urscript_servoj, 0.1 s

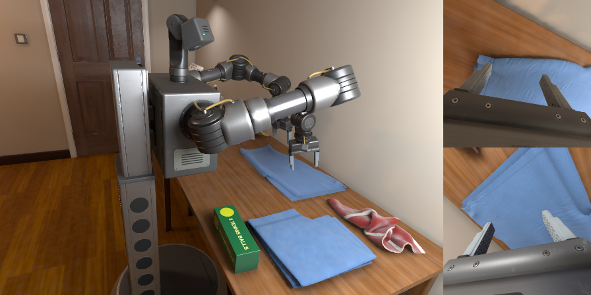R joints 111 14 -119 104 -63 1 111, 556 -124 859, 24 -2 -97, -90 38 -23, 89. L joints 106 14 -114 82 -69 4 -10, 638 155 862, 24 5 -97, 19 -98 0, 89. Torso joints 623. Base. Camera -173 -867 1353, 38 83 -41, 92 -39 6
servoj([1.9455, 0.2374, -2.0707, 1.8132, -1.1073, 0.0173, 1.9343]) # right
rq_move(49) # right
servoj([1.8427, 0.2460, -1.9879, 1.4373, -1.2109, 0.0623, -0.1817]) # left
rq_move(49) # left
set_torso([0.623])
set_base([0.000, 0.000, 0.0000])

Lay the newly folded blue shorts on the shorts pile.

servoj([1.9715, 0.2431, -2.0870, 1.8930, -1.0854, -0.0090, 1.8331]) # right
rq_move(53) # right
servoj([1.8455, 0.2442, -1.9885, 1.4448, -1.2056, 0.0538, -0.1898]) # left
rq_move(53) # left
